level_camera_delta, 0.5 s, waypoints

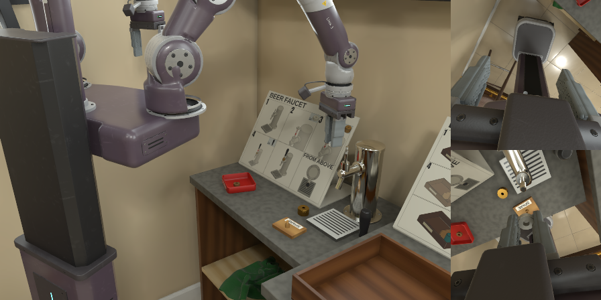R 276 408 1017, -1 100 -1, 28 -1 -96, 21. L -229 213 1258, 0 100 0, 83 0 -55, 94. Base. Camera 674, -1 39 92, 100 2 0

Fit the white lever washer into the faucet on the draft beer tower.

R541501507500502499495 L500500500 B500500500
